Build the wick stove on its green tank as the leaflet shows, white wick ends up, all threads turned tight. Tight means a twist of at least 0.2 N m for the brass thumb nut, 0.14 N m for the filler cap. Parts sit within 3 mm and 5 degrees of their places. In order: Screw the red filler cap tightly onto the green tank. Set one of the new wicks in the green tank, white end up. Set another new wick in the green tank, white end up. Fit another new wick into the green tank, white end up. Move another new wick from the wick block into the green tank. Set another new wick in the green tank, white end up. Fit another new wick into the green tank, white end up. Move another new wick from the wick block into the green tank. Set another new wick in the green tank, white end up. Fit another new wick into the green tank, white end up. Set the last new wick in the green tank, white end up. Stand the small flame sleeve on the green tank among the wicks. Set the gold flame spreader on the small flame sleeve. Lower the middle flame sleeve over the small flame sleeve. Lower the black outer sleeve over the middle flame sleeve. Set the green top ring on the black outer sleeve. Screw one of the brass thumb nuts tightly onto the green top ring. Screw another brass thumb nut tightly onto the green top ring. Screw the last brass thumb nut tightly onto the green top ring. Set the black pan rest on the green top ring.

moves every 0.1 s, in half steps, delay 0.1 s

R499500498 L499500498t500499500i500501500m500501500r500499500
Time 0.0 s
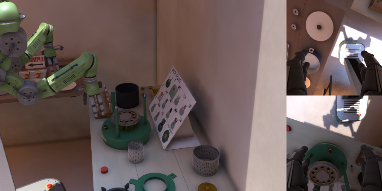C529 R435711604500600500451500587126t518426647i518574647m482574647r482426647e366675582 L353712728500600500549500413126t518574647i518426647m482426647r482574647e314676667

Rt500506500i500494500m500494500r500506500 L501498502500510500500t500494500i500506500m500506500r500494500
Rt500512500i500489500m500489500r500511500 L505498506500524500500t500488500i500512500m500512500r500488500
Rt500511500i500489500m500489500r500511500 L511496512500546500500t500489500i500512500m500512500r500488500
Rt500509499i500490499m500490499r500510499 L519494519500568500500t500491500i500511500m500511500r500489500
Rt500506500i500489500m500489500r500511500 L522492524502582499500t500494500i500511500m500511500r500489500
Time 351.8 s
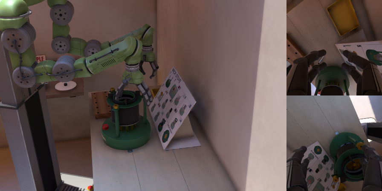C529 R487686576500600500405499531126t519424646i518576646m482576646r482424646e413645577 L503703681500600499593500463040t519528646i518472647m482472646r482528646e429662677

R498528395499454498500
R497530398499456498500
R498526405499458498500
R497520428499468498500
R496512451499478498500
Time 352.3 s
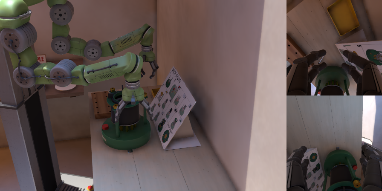C529 R487693549500600501400500490126t519424646i518576646m482576646r482424646e414646567 L503703681500600500593500463040t519528646i518472647m482472646r482528646e429662677

R495506476497488500500
R497500492
hold
hold
hold
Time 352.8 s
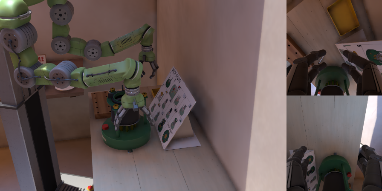C529 R487695542500600499402500479126t519424646i518576646m482576646r482424646e414646565 L503703681500600500593500463040t519528646i518472647m482472646r482528646e429662677

hold
hold
hold
hold
hold
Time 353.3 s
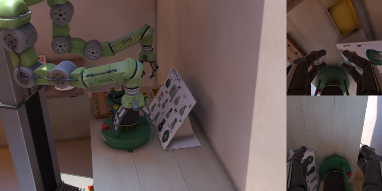C529 R487695542500600499402500480126t519424646i518576646m482576646r482424646e414646565 L503703681500600500593500463040t519528646i518472647m482472646r482528646e429662677

hold
hold
hold
hold
hold
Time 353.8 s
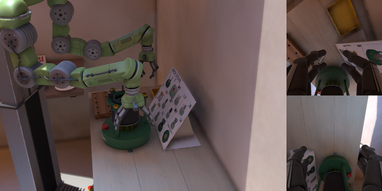C529 R487695543500600499402500480126t519424646i518576646m482576646r482424646e414646565 L503703681500600500593500463040t519528646i518472647m482472646r482528646e429662677

done
